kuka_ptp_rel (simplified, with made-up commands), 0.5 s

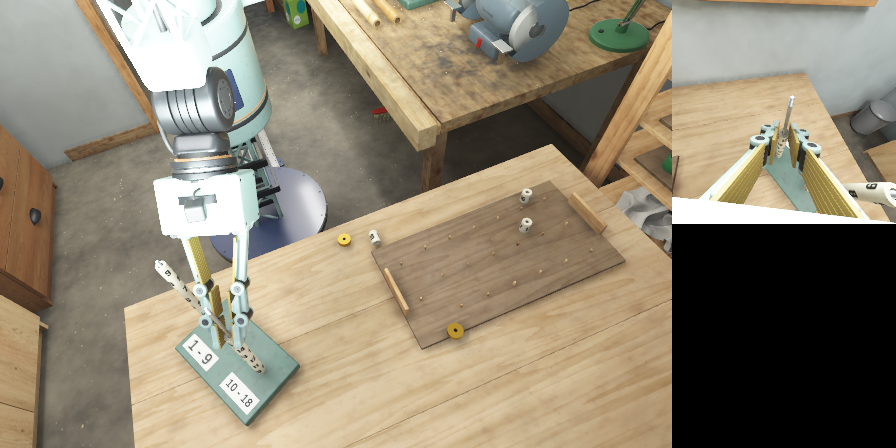R joints 1 45 132 22 -40 -1, 796 -89 212, 62 -25 -74, -37 -93 0, 19. Torso joints 240. Camera 1100 46 805, -57 12 -81, 36 93 -12

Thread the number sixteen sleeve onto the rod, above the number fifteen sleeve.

PTP_REL {A1 -0.26, A2 -0.11, A3 0.92, A4 -0.08, A5 -0.76, A6 0.45}
GRIP(32.2)
